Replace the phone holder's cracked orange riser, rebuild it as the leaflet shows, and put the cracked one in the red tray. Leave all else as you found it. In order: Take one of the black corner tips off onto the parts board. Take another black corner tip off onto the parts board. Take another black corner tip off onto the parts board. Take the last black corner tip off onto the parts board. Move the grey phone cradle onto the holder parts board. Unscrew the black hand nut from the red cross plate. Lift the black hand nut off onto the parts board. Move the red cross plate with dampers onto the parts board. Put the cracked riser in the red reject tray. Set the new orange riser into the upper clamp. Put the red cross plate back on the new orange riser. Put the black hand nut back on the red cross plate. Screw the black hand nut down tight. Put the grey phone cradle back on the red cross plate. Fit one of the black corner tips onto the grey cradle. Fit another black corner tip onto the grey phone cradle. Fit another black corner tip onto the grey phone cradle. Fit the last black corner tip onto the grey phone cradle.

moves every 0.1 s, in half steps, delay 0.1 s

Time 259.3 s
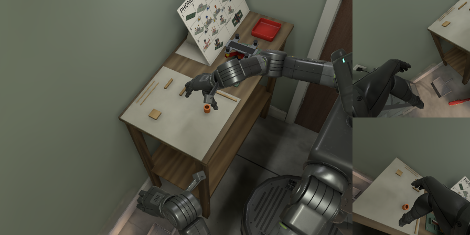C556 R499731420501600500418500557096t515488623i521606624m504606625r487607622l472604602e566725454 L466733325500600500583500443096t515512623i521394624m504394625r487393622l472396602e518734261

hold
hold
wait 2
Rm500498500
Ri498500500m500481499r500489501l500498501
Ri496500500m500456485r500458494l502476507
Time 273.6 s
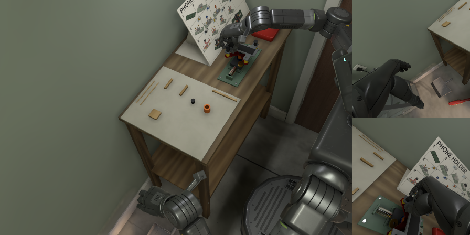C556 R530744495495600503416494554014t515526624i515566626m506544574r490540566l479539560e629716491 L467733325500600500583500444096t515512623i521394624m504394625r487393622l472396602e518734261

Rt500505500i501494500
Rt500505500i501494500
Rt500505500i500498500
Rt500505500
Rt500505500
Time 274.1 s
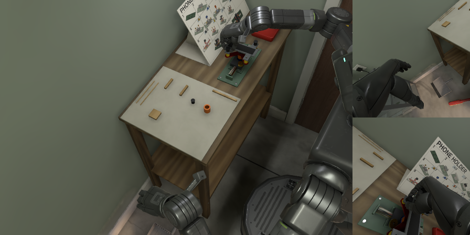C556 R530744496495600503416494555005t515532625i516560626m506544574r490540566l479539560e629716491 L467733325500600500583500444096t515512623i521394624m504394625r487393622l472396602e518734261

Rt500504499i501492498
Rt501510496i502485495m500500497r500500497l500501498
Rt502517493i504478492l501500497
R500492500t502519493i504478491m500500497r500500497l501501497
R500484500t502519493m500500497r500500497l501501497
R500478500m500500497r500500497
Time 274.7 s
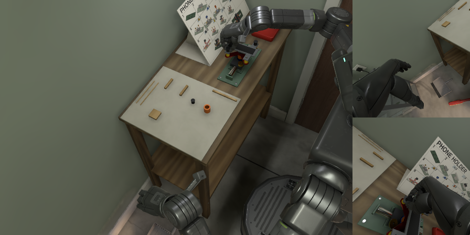C556 R530744496496600503416495555002t515534624i516558626m507544571r490540563l479540557e629716491 L467733325500600500583500444096t515512623i521394624m504394625r487393622l472396602e518734261

R500470500502500502500m500500497r500500497l500500498
R500462498t503521492m500500497r500500497l500500498
R500456498
R502474498i503481492m500500497r500501497l500501498
hold
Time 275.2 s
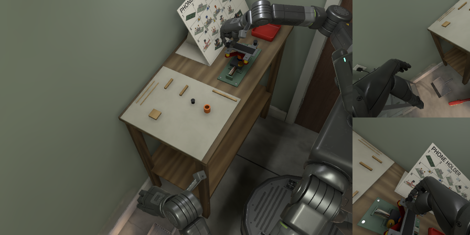C556 R530737496495600504416494554002t514534624i516557625m507544567r490540559l479540553e628714491 L467733325500600500583500444096t515512623i521394624m504394625r487393622l472396602e518734261

Rt503520493m500500497l500501498
Rm500501498r499501499
hold
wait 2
R484496480
R465496457t503517494i503483494r500501499
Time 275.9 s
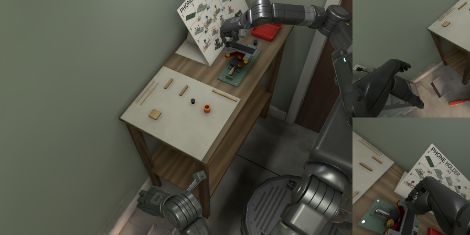C556 R530736496495600504416494555002t514534624i516557625m507545563r490542556l478542551e628714491 L467733325500600500583500444096t515512623i521394624m504394625r487393622l472396602e518734261

R441494428t503516494i503485494e428496493
R428492414t503515495
R419494405i502485495
R420500403t502514496i502486495
R427522410
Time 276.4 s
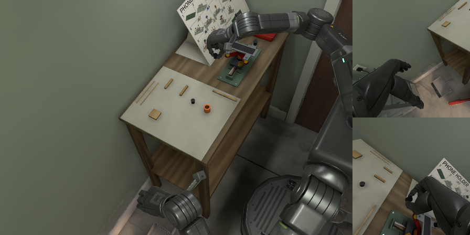C556 R514736477495600504416494554003t515534624i516558626m507545563r490543556l478542551e610713488 L466733325500600500583500444096t515512623i521394624m504394625r487393622l472396602e518734261

R434548419i502486495
R446578435e444534467
R458596446i502487495e461542471
R465608455t502513496e471548472
R469606458
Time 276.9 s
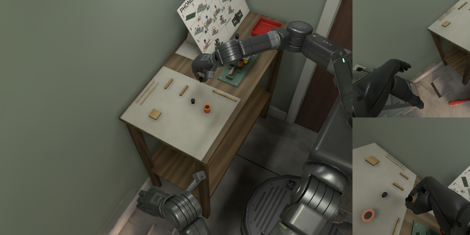C556 R499752460495600504416494555003t515533624i516558626m507545563r490543556l478542551e593719480 L466733325500600500583500444096t515512623i521394624m504394625r487393622l472396602e518734261

R476586469
R485564478
R493534491
hold
R502498500
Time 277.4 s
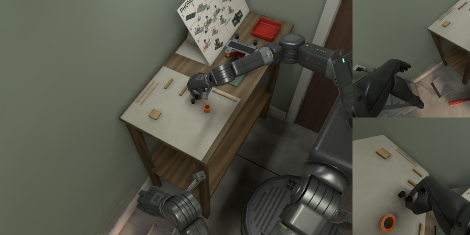C556 R494769454495600504416494554003t516533624i516558626m507545563r490543556l478542551e588729474 L467733325500600500583500444096t515512623i521394624m504394625r487393622l472396602e518734261

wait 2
R502498500498498500500t501507498i501494498
Rt501500500i500499500
Rt500499500i500501500
Rt500498500i500501500
Rt500498500i500502500
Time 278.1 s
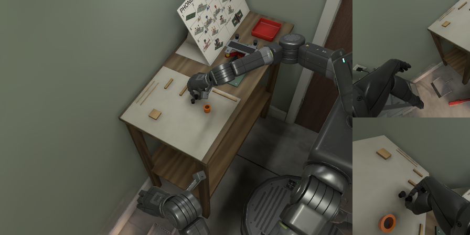C556 R494769454495600503416494554005t516532624i516559626m507545563r490543556l478542551e588729474 L467733325500600500583500444096t515512623i521394624m504394625r487393622l472396602e518734261

R504494501t500497500
R504474501t499491500i499509499m500498503r500500503l500500502
R506446503t499486500i499513499m500498504r500499504l500499503
R515416510i499513500m500499507r500498507l501498506
R526400517t500494500m500500506e509448521
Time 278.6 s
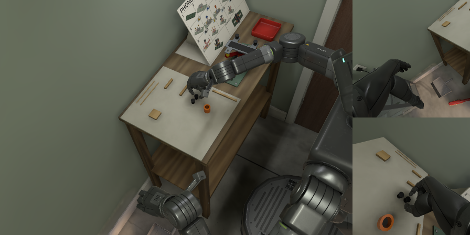C556 R494764454495600503416494554018t515523624i515568625m507543566r490542558l478541553e588727475 L466733325500600500583500444096t515512623i521394624m504394625r487393622l472396602e518734261

R533390526500502500500m499501506r500500503l500500503
R541392529r500500502l500500502
R555408539500500500500m500500502r500500502
R570430551
R585458561r500500501l500500501
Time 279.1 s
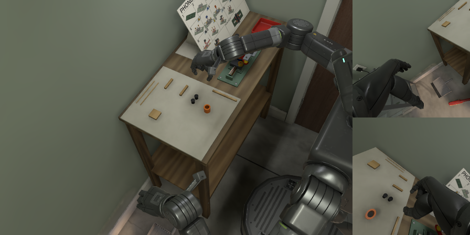C556 R502740460495600503416494554028t515517624i515576626m506544574r490541565l478540558e593716481 L467733325500600500583500444096t515512623i521394624m504394625r487393622l472396602e518734261

R592480566e596490538
R598496569e607494534
R596500571
R596502569
R596502569
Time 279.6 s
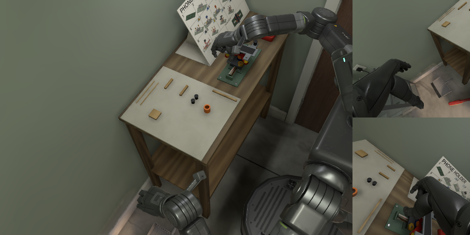C556 R524735476495600503416494554028t515517624i515576626m506543574r490541565l478540559e617714490 L467733325500600500582500443096t515512623i521394624m504394625r487393622l472396602e518734261

R596502571
R596502571
R598502571
R594502568
R579502558
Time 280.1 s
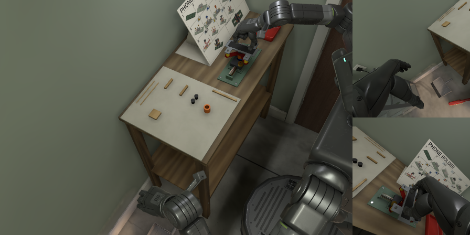C556 R547736493495600503416494554028t515517624i515576626m506543574r490541565l478540559e645712490 L467733325500600500583500444096t515512623i521394624m504394625r487393622l472396602e518734261

R559502542
R533498524
R513498510
hold
hold
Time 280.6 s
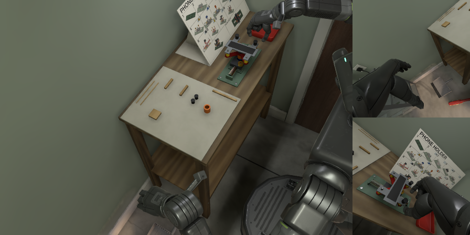C556 R560736502495600503416494554028t515517624i515576626m506543574r490541565l478540559e659709487 L467733325500600500583500444096t515512623i521394624m504394625r487393622l472396602e518734261

hold
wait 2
R500514502t500505500i500494500
R498530502
R500540502t500505500i500493500
R500536500t500505500i500493500
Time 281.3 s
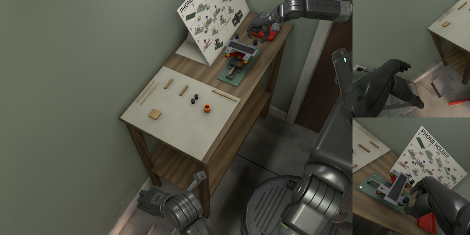C556 R559740502495600503416494554021t515521625i515571626m506543574r490541565l478540559e660710487 L467733325500600500583500444096t515512623i521394624m504394625r487393622l472396602e518734261

R500522500502500500500t500504500i500493500
R500510500t500505500i500493500
Rt500505500i501493500
Rt500505500i501493500
Rt500505500i501493500
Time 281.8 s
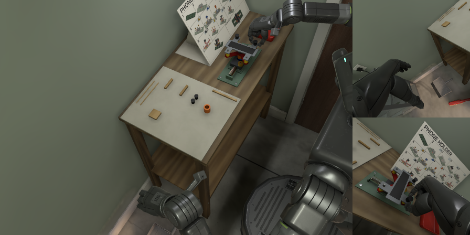C556 R559744502495600504416494554009t515528625i516561626m506543574r490541565l478540559e660710486 L467733325500600500583500444096t515512623i521394624m504394625r487393622l472396602e518734261

Rt500505500i500498499
Rt500505500
Rt500504499i501491498
Rt501510496i503483495m500500498r500500499l501500499
Rt501517494i504476491m500500497r500500497l501500497
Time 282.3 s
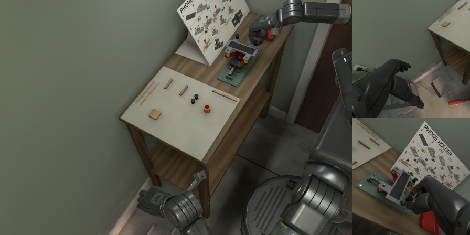C556 R559744502495600504416494554003t515532625i516558627m506543574r490541565l478540559e660710486 L467733325500600500583500444096t515512623i521394624m504394625r487393622l472396602e518734261

R502492500i504479492m500500497
R502486498t502519494i502478491m500500497r500500497l501500497
R502478498t504520493i498478490m500500497r500500497
R502472498t507518494m500500497l500500498
R504462499t509518493m500500497r500500497l500500498
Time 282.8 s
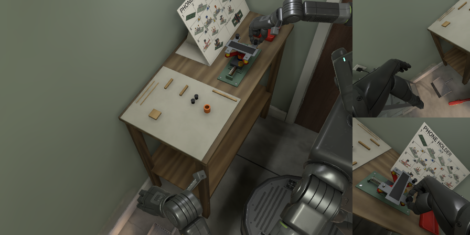C556 R559743502495600503416494554001t512533624i518556626m507543569r490541561l479540555e660710486 L467733326500600500583500444096t515512623i521394624m504394625r487393622l472396602e518734261

R504462499t508517494i502482492m500500497l500501498
R500476500t505512497i502488496m500500497r500501497l500501498
Rt501510497i502491497m500500497l500501498
Rt499510497m500501498r500501498
Rm500501498r500501499l500501499
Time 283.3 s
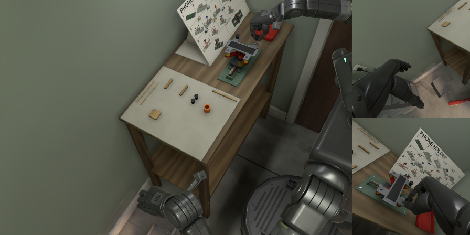C556 R560737502495600504416494554003t519532624i516556626m507544564r490541557l478541552e659709487 L467733325500600500583500444096t515512623i521394624m504394625r487393622l472396602e518734261

Ri501489496m500501499
hold
Rt499510497r499501499
hold
hold
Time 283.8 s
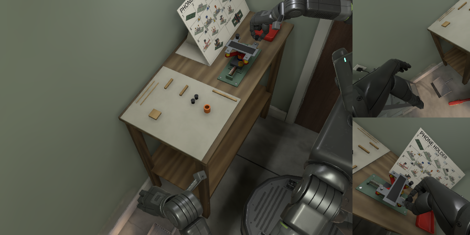C556 R560737502495600504416494554004t517531624i516556626m507545563r490542556l478542551e659709487 L467733325500600500583500444096t515512623i521394624m504394625r487393622l472396602e518734261

R482496486i502491497e477498507
R457496470t500509498
R429494453i501492498m500500501r500500501
R413494442t500508498l501500501
R403494435500500498500m500500501
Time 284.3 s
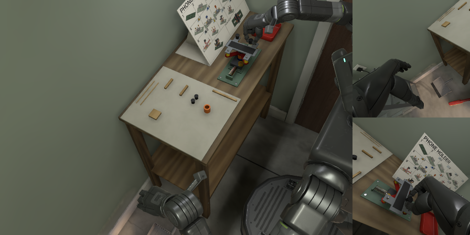C556 R550736496495600504416494554004t516532624i516557627m507545563r490543556l478542551e651711489 L467733325500600500583500444096t515512623i521394624m504394625r487393622l472396602e518734261

R404494433m500500501r500500501
R404494431l500499501e379506499
R404494433e384502491
R406504434i502490497e389504484
R409520436e396510479
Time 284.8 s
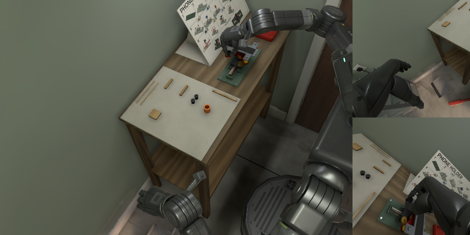C556 R526735480496600503416495554004t516532624i516557627m507545564r490542558l478541553e623713490 L467733325500600500583500444096t515512623i521394624m504394625r487393622l472396602e518734261

R419544441
R428566450t499509497i501490496r500500499l501501499
R437584456t499511497i501488496m500500499
R445590461t500513496r500501499l500501499
R450594463t501514496i502487495r500501499
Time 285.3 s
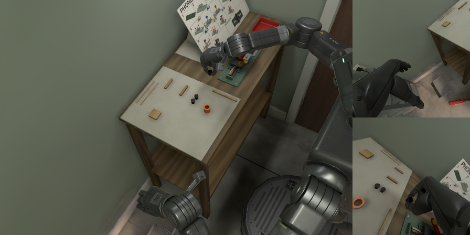C556 R507750467497600504416495554004t515531624i516556626m507545564r490542557l479542552e602719484 L466733325500600500583500444096t515512623i521394624m504394625r487393622l472396602e518734261

R452592466t502514496i503485495m500500499e462540469
R463574473
R476554483
R491528493
R498510498
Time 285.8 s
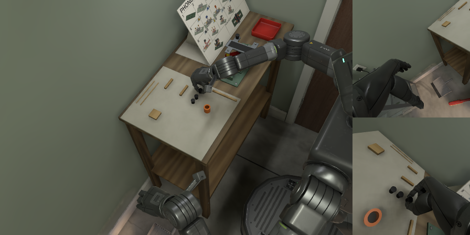C556 R497768460496600504416495554004t515531624i517556627m507545563r490543556l478542551e593728478 L466733325500600500583500444096t515512623i521394624m504394625r487393622l472396602e518734261

hold
hold
R502498500500498500500t502510497i501489496
Rt500504499i500496499
Rt500499500i500501500
Rt500499500i500501500
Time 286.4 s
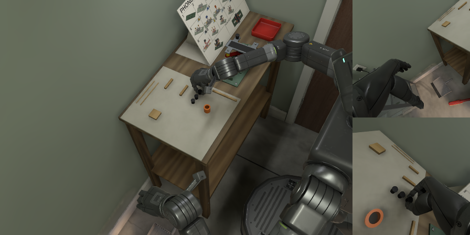C556 R497769460496600504416495553005t515531624i517557627m507545563r490543556l478542551e593729477 L467733325500600500583500444096t515512623i521394624m504394625r487393622l472396602e518734261

Rt500498500i500501500
R504494501t500497500i500502500
R504474501t500494500i499506499m500500502r500499501l500499501
R505448505t500489500i499513499m500499505r500500503
R510420513t500486500i498516499m500499507r500498506l500499503
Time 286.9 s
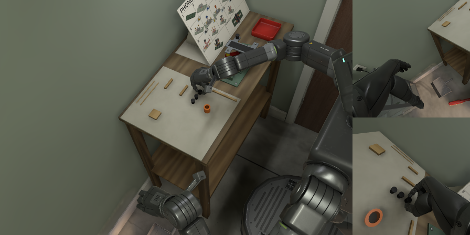C556 R497766460496600504416495554012t515526624i517562626m507545564r490543557l478541552e593729477 L467733325500600500583500444096t515512623i521394624m504394625r487393622l472396602e518734261

R521402523t500490500i499512499m500500503r500499503l501498506
R528390532t500496500m500500506r500500502e513444522
R534390537t500501500r500500502l500500503e519442523
R542406550t500503500l500500502e535450527
R554428565r500500502
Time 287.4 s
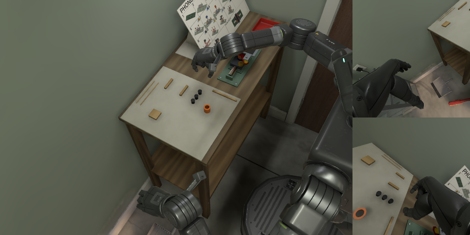C556 R503742467496600504416494553029t515516624i515576625m507544573r490542563l478540558e596718482 L467733325500600500583500444096t515512623i521394624m504394625r487393622l472396602e518734261

R566458581r500500502
R573480588l501500501
R575498590r500499501
R575500592r500499501
R575502592
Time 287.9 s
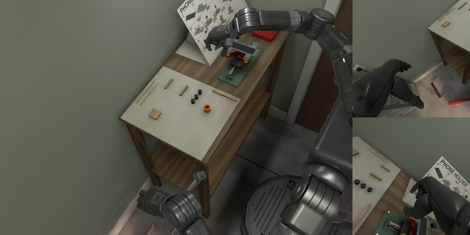C556 R519735486496600504416495553028t515517624i515576625m507544574r490541565l479539560e612714489 L467733325500600500582500443096t515512623i521394624m504394625r487393622l472396602e518734261

R577502592500502502500e589494511
R577504590r500500501
R575502588
R563502575
R547500558
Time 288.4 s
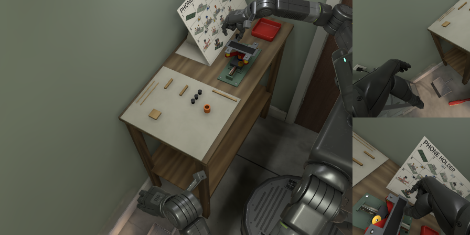C556 R537736508495600503416494554028t515517624i515576625m507544574r490540566l479539560e633713491 L467733325500600500583500444096t515512623i521394624m504394625r487393622l472396602e518734261

R526500532
hold
hold
hold
hold
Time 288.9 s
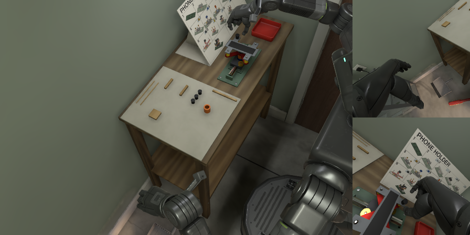C556 R541737514495600503416494554028t515517624i515576625m507544574r490540566l479539560e639713491 L467733325500600500583500444096t515512623i521394624m504394625r487393622l472396602e518734261

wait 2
R502512500t500505500i499496500
R504526499
R504536499i500496500
R504534501t500504500i500496500
R502522500t500504500i500496500
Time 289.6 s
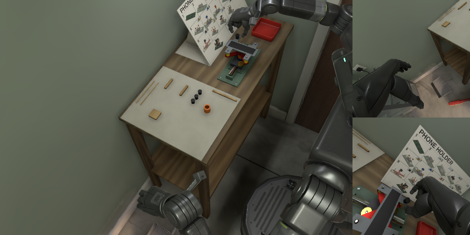C556 R541741514495600503416494554021t515522624i515573625m507544574r490540566l479539560e640714490 L467733325500600500583500444096t515512623i521394624m504394625r487393622l472396602e518734261

Rt500504500i500496500
Rt500504500i500496500
Rt500504500i500496500
R502500500t500504500i500496500
Rt500504500i500495500
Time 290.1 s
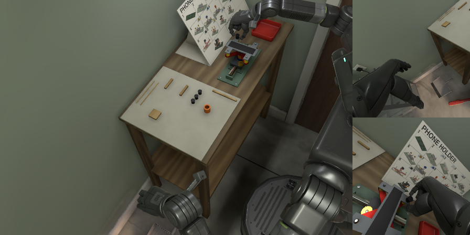C556 R541744514495600504416494554012t515528624i515566625m507544574r490540566l479539560e641715490 L467733325500600500583500444096t515512623i521394624m504394625r487393622l472396602e518734261

Rt500504500i501495500
Rt500504500i501495500
Rt500504500i501495500
Rt500502500i500499500
Rt501507498i501493498r500500499l500500499
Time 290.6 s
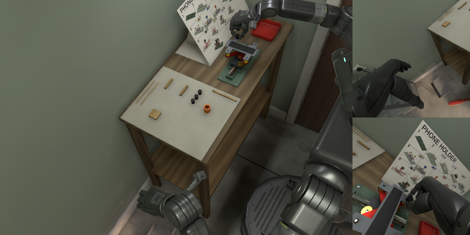C556 R542744514495600504416494554004t515533625i516560626m507544574r490540566l479539560e641715490 L467733325500600500583500444096t515512623i521394624m504394625r487393622l472396602e518734261

R500496500t501514495i502486495m500500497r500500497l500500497
R500492500t502519493i503481492
R500484500m500500497r500500497l501500497
R500478500t502520493i503481493m500500497r500500497
R500470500m500500497r500500497l501501498
R500462502i503482493m500500497r500500497l500500498
